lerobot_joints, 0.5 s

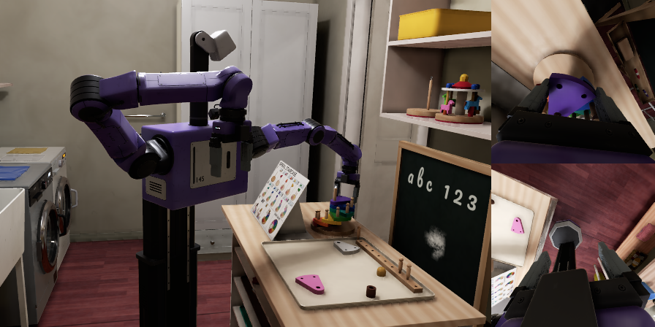R joints 151 47 61 114 -10 -114 95, 386 -175 1259, 0 0 -100, 0 -100 0, 94. L joints 129 74 -56 39 45 -84 -149, 138 817 936, 1 -13 -99, 99 12 0, 82. Torso joints 830. Base. Camera 1171 -948 1505, -67 71 -21, 72 69 3
{"right_j1.pos": 151.3, "right_j2.pos": 47.5, "right_j3.pos": 60.7, "right_j4.pos": 113.8, "right_j5.pos": -9.6, "right_j6.pos": -114.4, "right_j7.pos": 94.7, "right_grip.pos": 100, "left_j1.pos": 129.1, "left_j2.pos": 73.9, "left_j3.pos": -56.2, "left_j4.pos": 38.7, "left_j5.pos": 45.3, "left_j6.pos": -83.8, "left_j7.pos": -149.4, "left_grip.pos": 88, "t1.pos": 829.9, "forward.pos": 0.0, "left.pos": 0.0, "turn_left.pos": 0.0}

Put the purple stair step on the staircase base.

{"right_j1.pos": 151.4, "right_j2.pos": 47.4, "right_j3.pos": 60.7, "right_j4.pos": 113.9, "right_j5.pos": -9.6, "right_j6.pos": -114.4, "right_j7.pos": 94.8, "right_grip.pos": 100, "left_j1.pos": 128.7, "left_j2.pos": 74.0, "left_j3.pos": -55.6, "left_j4.pos": 39.1, "left_j5.pos": 44.7, "left_j6.pos": -82.8, "left_j7.pos": -149.9, "left_grip.pos": 77, "t1.pos": 829.8, "forward.pos": 0.0, "left.pos": 0.0, "turn_left.pos": 0.0}
